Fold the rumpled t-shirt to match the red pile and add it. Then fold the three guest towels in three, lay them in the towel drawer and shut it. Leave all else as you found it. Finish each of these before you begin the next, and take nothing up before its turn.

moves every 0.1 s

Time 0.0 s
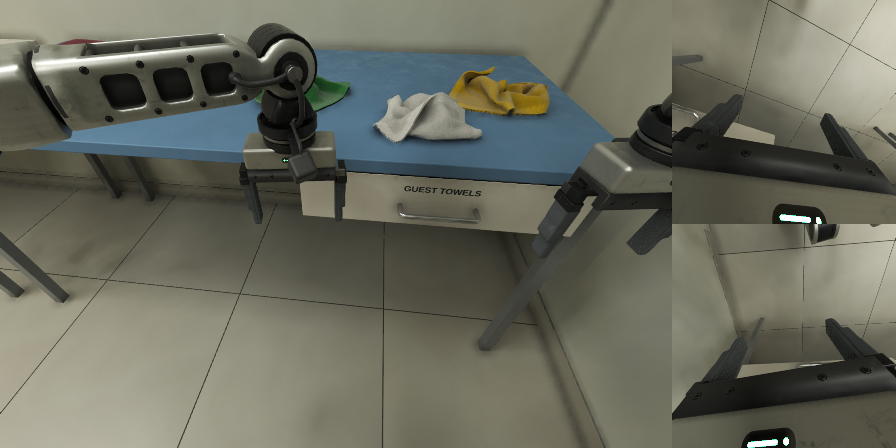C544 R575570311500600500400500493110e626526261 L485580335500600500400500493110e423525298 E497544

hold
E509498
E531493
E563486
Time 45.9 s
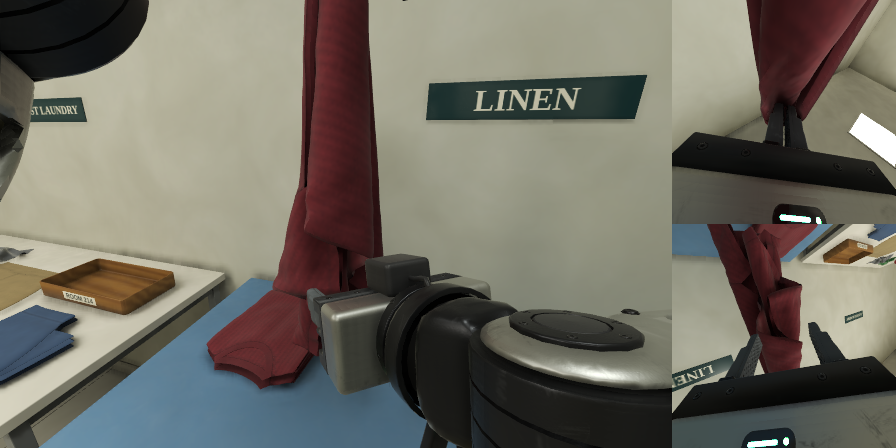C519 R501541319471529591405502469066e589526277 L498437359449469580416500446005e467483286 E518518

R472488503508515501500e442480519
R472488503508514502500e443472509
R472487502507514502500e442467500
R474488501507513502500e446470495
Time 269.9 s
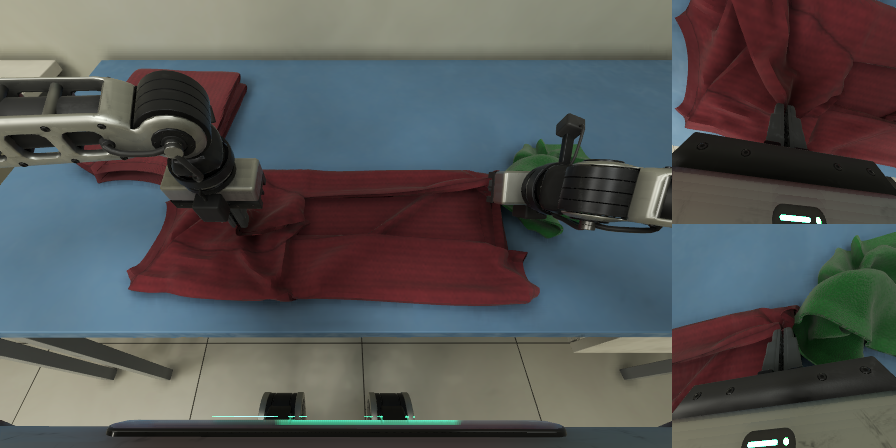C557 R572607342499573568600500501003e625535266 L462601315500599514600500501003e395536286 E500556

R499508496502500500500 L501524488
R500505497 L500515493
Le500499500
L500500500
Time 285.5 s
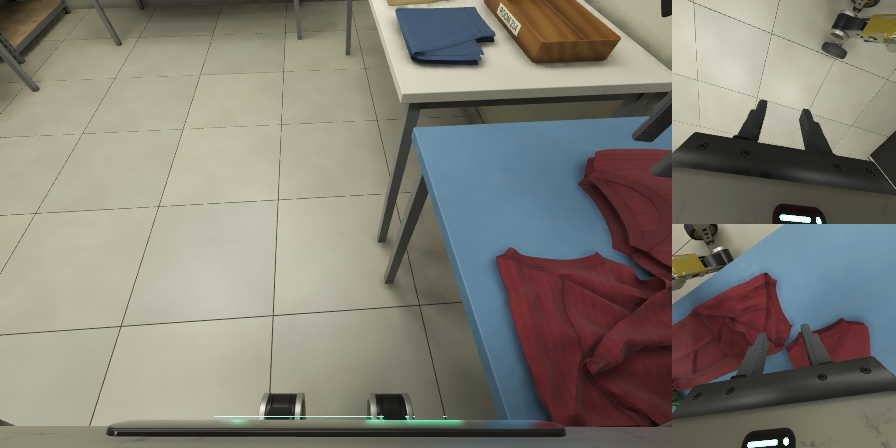C557 R589561314500600500516500599046e627532260 L404561304500600500519500402046e372525242 E500556

L500499499 B468500500
B458500500
B450500501
B443500501
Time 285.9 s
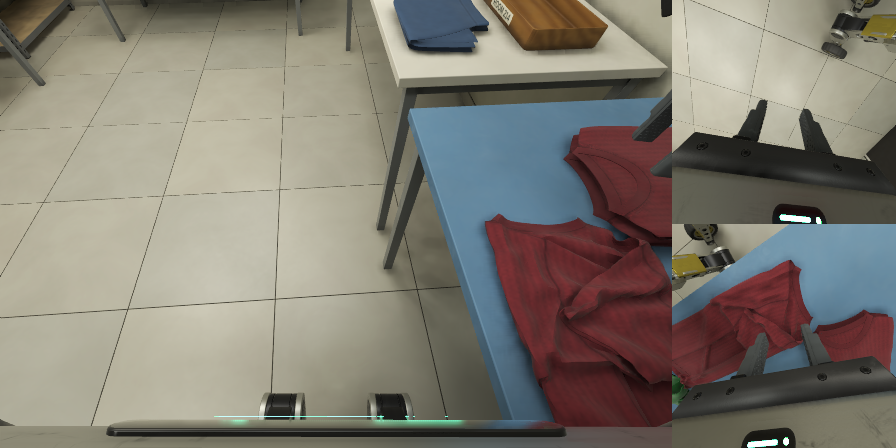C557 R588561314500600500516500599046e627532262 L404561304500600500519500402046e372525245 E500556

B439500500
B437500500
B436500501
B438500501
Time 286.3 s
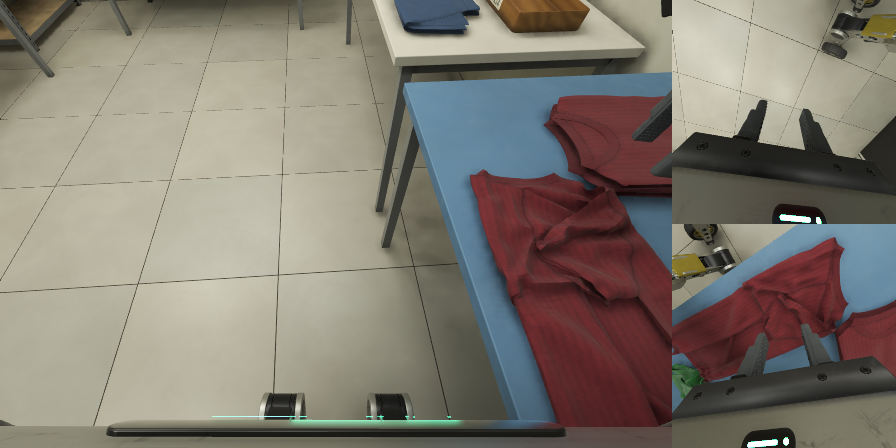C557 R588561314500600500516500599046e627532263 L404561304500600500519500402046e372525246 E500556

B442500500
B448500500
B455500500
B464500500
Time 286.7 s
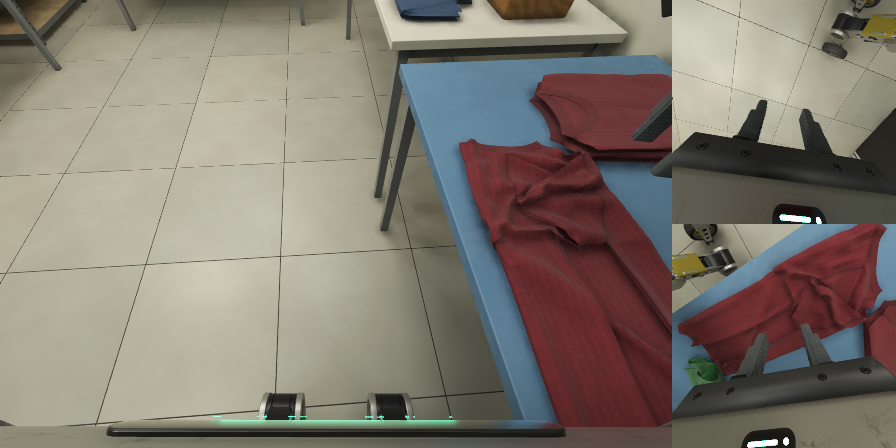C557 R588561314500600500516500599046e627532262 L404561304500600500519500402046e372525244 E500556

B475500500
B486500500
B496500499
B500500494
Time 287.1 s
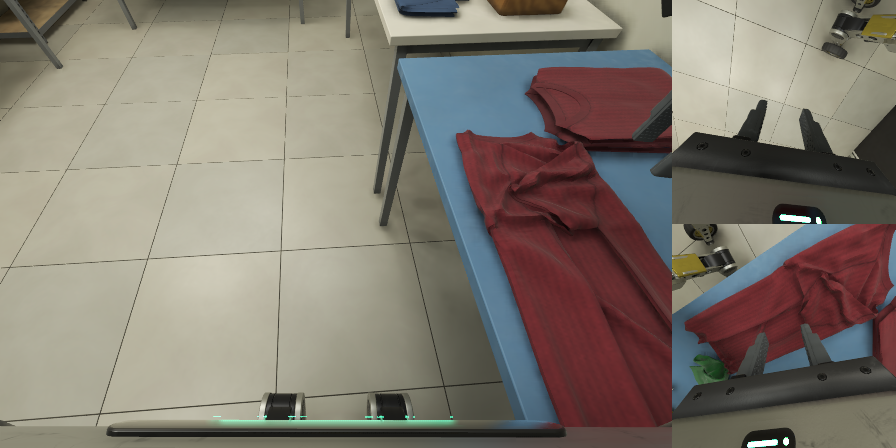C557 R589561314500600500516500599046e627532260 L404561304500600500519500402046e372525242 E500556

B501500485
B500500475
R501500499 B499500466
B499500458
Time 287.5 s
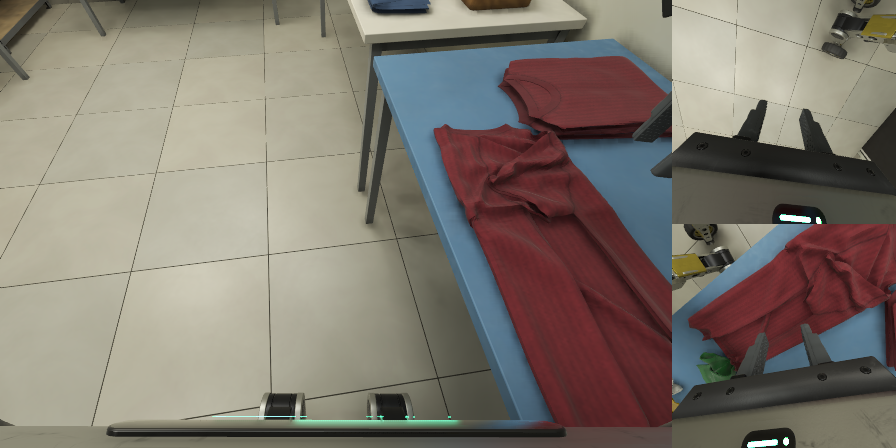C557 R589561314500600500516500599046e627532261 L404561304500600500519500402046e372525240 E500556

L501500500 B500500450
L501500501 B500500444
B500499438
R500500499 B500499432
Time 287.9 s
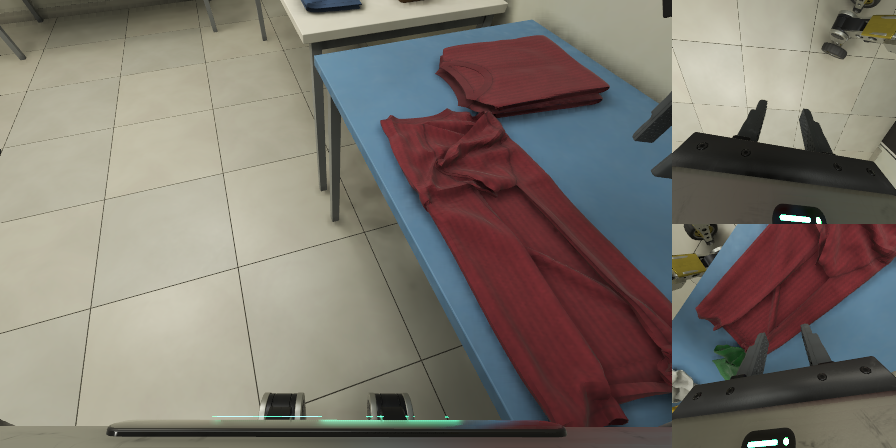C557 R589561314500600500516500599046e626532263 L404561304500600500519500402046e372525239 E500556

R501500499 B500500428
B500501425
L500500500 B500500422
B500500421
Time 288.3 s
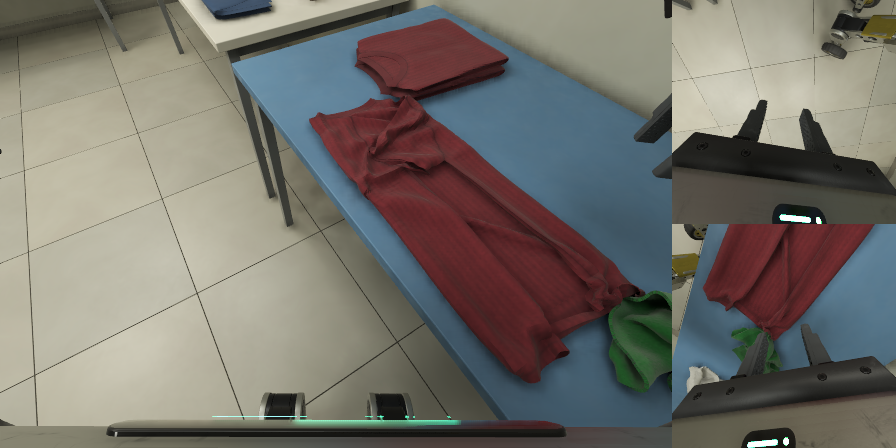C557 R589561314500600500516500599046e626532263 L404561304500600500519500402046e372525239 E500556

B500500421
B500500422
B500500424
B500500427
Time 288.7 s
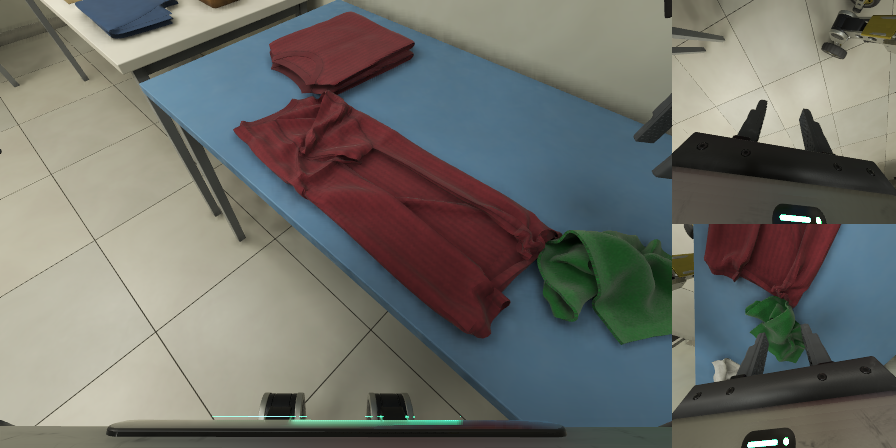C557 R589561314500600500516500599046e626532262 L404561304500600500519500402046e372525239 E500556

B500500432
B500500437
B500500442
B500500449
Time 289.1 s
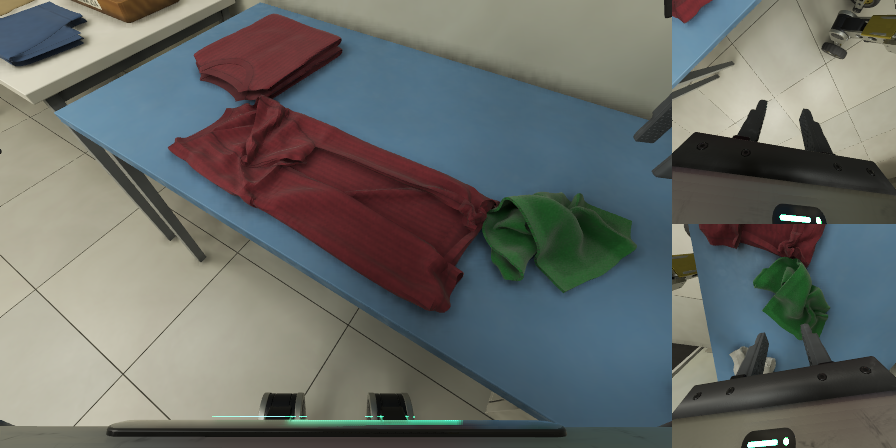C557 R589561314500600500516500599046e627532261 L404561304500600500519500402046e372525240 E500556

B500500456
R499500500 L499500499 B500500464
B500500473
R499500501 B500500482
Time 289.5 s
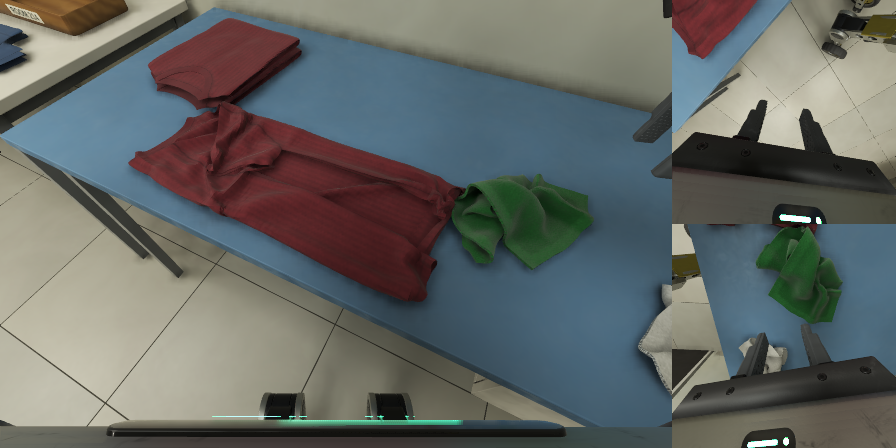C557 R589561314500600500516500599046e627532260 L404561304500600500519500402046e372525241 E500556

L499500500 B500500491
hold
hold
hold
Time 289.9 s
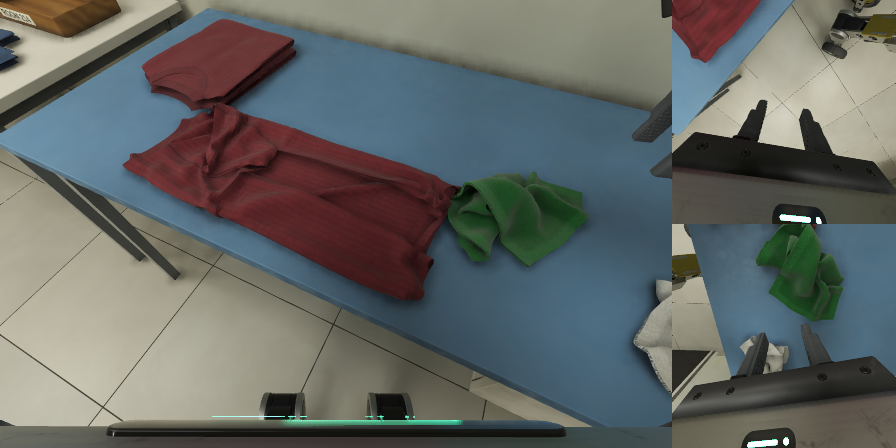C557 R588561314500600500516500599046e627532259 L404561304500600500519500402046e372525242 E500556

hold
R496502505500501500500 L516502505500493500500
R491504510500502500500 L531503509500485500500
R490506513500503500500 L536504512500483500500
